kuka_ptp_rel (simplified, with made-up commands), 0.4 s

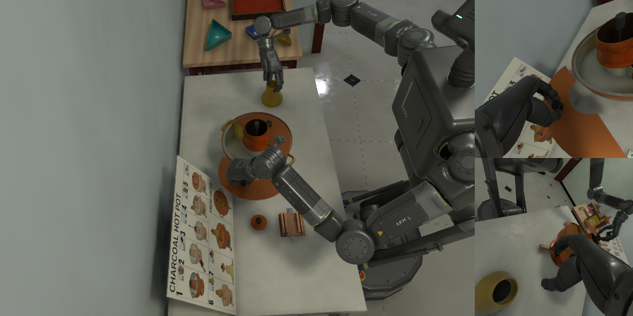R joints 76 66 -84 67 128 -89 -118, 438 -412 900, 12 12 -98, -38 92 7, 66, tips 15 6 124, 24 87 125, 6 88 125, -10 40 66, -22 39 60. L joints 56 18 -45 86 43 -78 11, 574 53 928, -1 0 -100, -84 54 1, 16, tips 15 -30 124, 24 -62 126, 5 -61 125, -10 -43 56, -22 -42 51. Torso joints 304. Base. Camera 547 658 1932, 3 -57 -82, -100 3 -6

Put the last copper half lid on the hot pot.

R: PTP_REL {A1 0.04, A2 0.05, A3 0.00, A4 0.21, A5 -0.04, A6 0.08, A7 0.15}
R: GRIP(66.4)
L: PTP_REL {A1 4.38, A2 -11.45, A3 -3.44, A4 -12.26, A5 -1.02, A6 3.49, A7 -3.57}
L: GRIP(1.6)
